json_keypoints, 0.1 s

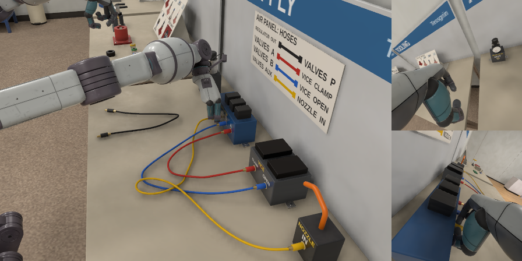R 969 -81 32, 11 -7 -99, -27 -96 4, 0, tips 25 43 133, 27 70 136, 9 56 78. L 677 377 282, 0 0 -100, -90 -44 0, 13, tips 24 -35 133, 26 -82 135, 8 -54 93. Base. Camera 515 -1001 678, 31 77 -56, 92 -38 -1
{"right": {"points": [955.2, -73.3, 150.6, 971.2, -71.7, 31.2, 965.8, -91.1, 31.9], "thumb": [24.7, 42.6, 133.0], "index": [27.2, 70.4, 135.9], "middle": [8.7, 55.8, 78.1]}, "left": {"points": [676.4, 377.5, 402.4, 662.0, 369.8, 282.4, 691.8, 384.5, 282.5], "thumb": [24.2, -34.5, 133.2], "index": [25.9, -82.1, 135.3], "middle": [8.4, -54.2, 93.2]}, "base": [0.0, 0.0, 0.000]}

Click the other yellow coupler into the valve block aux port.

{"right": {"points": [957.0, -74.0, 151.6, 973.0, -72.6, 32.2, 967.7, -91.8, 32.9], "thumb": [27.7, 56.6, 127.0], "index": [30.2, 55.4, 126.9], "middle": [8.8, 55.9, 78.0]}, "left": {"points": [676.7, 377.5, 402.2, 662.2, 369.9, 282.2, 692.1, 384.6, 282.3], "thumb": [24.5, -34.3, 133.6], "index": [25.9, -81.7, 135.7], "middle": [7.7, -54.2, 92.8]}, "base": [0.1, 0.0, 0.000]}
